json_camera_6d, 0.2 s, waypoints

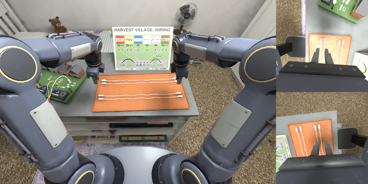R 216 -63 663, 17 57 80, 0 81 -58, 18. L -222 -64 664, -17 57 80, 0 -82 58, 18. Base. Head 0 54. Camera 697, 0 -58 -81
{"right": {"position": [0.216, -0.063, 0.663], "rotation": [0.985, -0.098, -0.140, -0.002, 0.814, -0.581], "gripper": 0.018}, "left": {"position": [-0.222, -0.064, 0.664], "rotation": [-0.985, -0.100, -0.140, 0.001, -0.816, 0.578], "gripper": 0.018}, "base": [0.000, 0.000, 0.000], "head": [0.000, 0.951]}

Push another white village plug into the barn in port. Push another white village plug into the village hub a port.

{"right": {"position": [0.217, -0.064, 0.669], "rotation": [0.985, -0.098, -0.141, -0.002, 0.814, -0.581], "gripper": 0.018}, "left": {"position": [-0.222, -0.064, 0.669], "rotation": [-0.986, -0.097, -0.138, 0.000, -0.817, 0.577], "gripper": 0.018}, "base": [0.000, 0.000, 0.000], "head": [0.001, 0.950]}
